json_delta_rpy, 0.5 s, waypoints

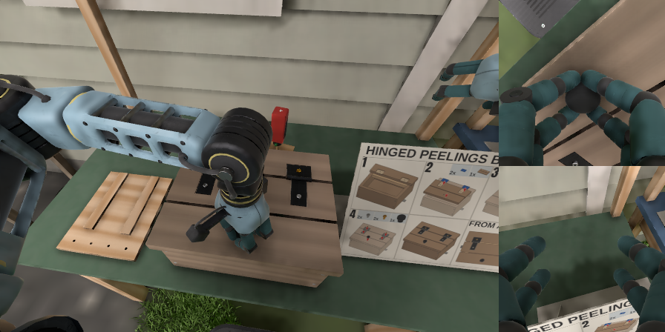R 557 -343 362, 76 -18 -62, -22 -98 1, 65, tips 19 -41 131, 19 41 131, -19 41 131, -19 -41 131. L 304 45 186, -1 0 -100, 64 77 -1, 0, tips 20 7 128, 19 -9 129, -19 -10 129, -19 12 130. Base. Head 8 49. Camera 131 9 580, 65 9 -76, 14 -99 0

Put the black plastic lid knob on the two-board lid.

{"right": {"position": {"x": -0.1, "y": 0.6, "z": -0.3}, "rotation": {"roll": -0.3, "pitch": 0.0, "yaw": -0.2}, "grip": 0.60, "index": {"index_x": 0.0, "index_y": 0.3, "index_z": 0.0}, "middle": {"middle_x": 0.0, "middle_y": 0.3, "middle_z": 0.0}}, "left": {"position": {"x": -1.0, "y": 0.3, "z": -2.1}, "rotation": {"roll": 0.3, "pitch": -0.7, "yaw": -0.1}, "thumb": {"thumb_x": -1.2, "thumb_y": -14.5, "thumb_z": -7.9}, "index": {"index_x": 0.0, "index_y": 28.2, "index_z": -18.6}, "middle": {"middle_x": 0.0, "middle_y": 28.0, "middle_z": -17.9}, "ring": {"ring_x": 0.0, "ring_y": -30.6, "ring_z": -19.4}}, "base": {"forward": 0.2, "left": 0.1, "turn_left": 0.0}}
